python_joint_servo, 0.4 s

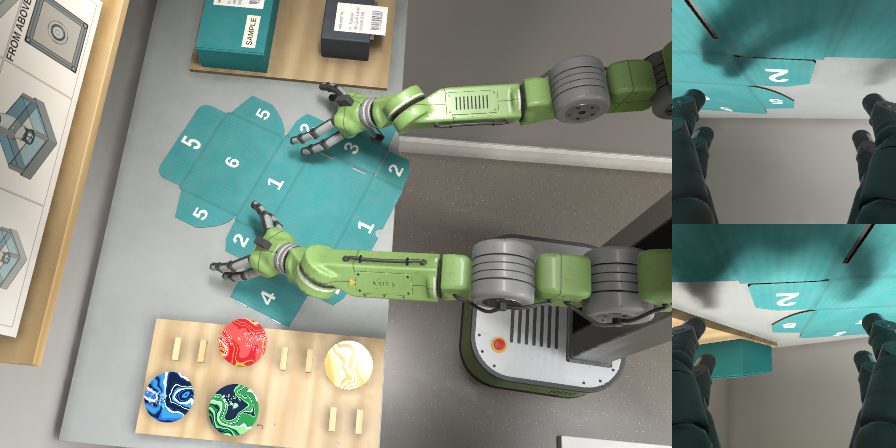R joints -9 -8 79 14 -15 -46 -38, 718 -171 55, 76 -17 -63, 27 96 5, 126, tips 18 -74 147, 18 74 147, -18 74 147, -18 -74 147. L joints 1 37 37 3 48 -40 -125, 822 125 54, 71 -34 -62, 39 92 -6, 126, tips 18 74 147, 18 -74 147, -18 -74 147, -18 74 147. Torso joints 757. Base. Camera 572 504 1287, 5 -34 -94, -99 -14 0
right.servo_j([-0.157, -0.134, 1.376, 0.245, -0.268, -0.797, -0.667])
right.gripper.move(0.126)
right.move_thumb(0.018, -0.074, 0.147)
right.move_index(0.018, 0.074, 0.147)
right.move_middle(-0.018, 0.074, 0.147)
right.move_ring(-0.018, -0.074, 0.147)
left.servo_j([0.021, 0.642, 0.654, 0.047, 0.843, -0.702, -2.190])
left.gripper.move(0.126)
left.move_thumb(0.018, 0.074, 0.147)
left.move_index(0.018, -0.074, 0.147)
left.move_middle(-0.018, -0.074, 0.147)
left.move_ring(-0.018, 0.074, 0.147)
torso.move(0.757)
base.move(0.000, 0.000, 0.000)

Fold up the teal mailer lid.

right.servo_j([-0.159, -0.098, 1.279, 0.246, -0.325, -0.735, -0.634])
left.servo_j([0.022, 0.698, 0.482, 0.113, 0.881, -0.657, -2.262])
